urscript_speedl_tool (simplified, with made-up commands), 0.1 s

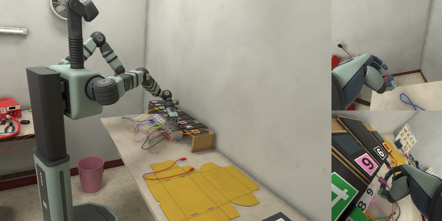R 93 542 1257, 4 100 -8, 42 -9 -90, 2, tips 17 28 91, 19 47 92, 6 38 53, -8 36 47. L -295 443 1583, 33 87 37, 75 0 -66, 11, tips 15 -23 90, 15 -56 92, 5 -37 62, -9 -34 55. Base. Camera 647, 3 33 94, 100 -8 0

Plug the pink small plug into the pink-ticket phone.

right: speedl(in_tool([0.005, 0.000, -0.007, 0.00, 0.00, 0.00]), a=5)
right: rq_move(255)
right: set_thumb([0.000, 0.000, 0.000])
right: set_index([0.000, 0.000, 0.000])
right: set_middle([0.000, 0.000, 0.000])
right: set_ring([0.000, 0.000, 0.000])
left: speedl(in_tool([0.000, 0.000, 0.000, 0.00, 0.00, 0.00]), a=5)
left: rq_move(219)
left: set_thumb([0.000, 0.000, 0.000])
left: set_index([0.000, 0.000, 0.000])
left: set_middle([0.000, 0.000, 0.000])
left: set_ring([0.000, 0.000, 0.000])
set_base([0.000, 0.000, 0.00])
